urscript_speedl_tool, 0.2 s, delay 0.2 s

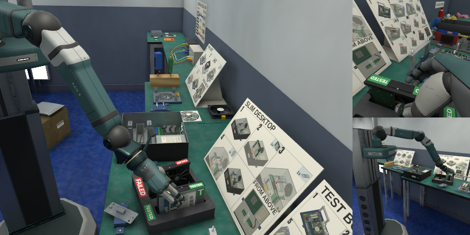R 15 566 595, 60 76 22, 35 0 -94, 42, tips 15 18 124, 24 75 126, 7 75 125. Base. Camera 661, 1 47 88, 100 -2 0

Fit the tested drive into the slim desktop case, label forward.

speedl(in_tool([-0.002, 0.005, 0.000, 0.00, 0.00, 0.00]), a=5)
rq_move(211)
set_thumb([0.000, 0.023, 0.000])
set_index([0.000, -0.018, 0.000])
set_middle([0.000, -0.017, 0.000])
set_base([0.000, 0.000, 0.00])
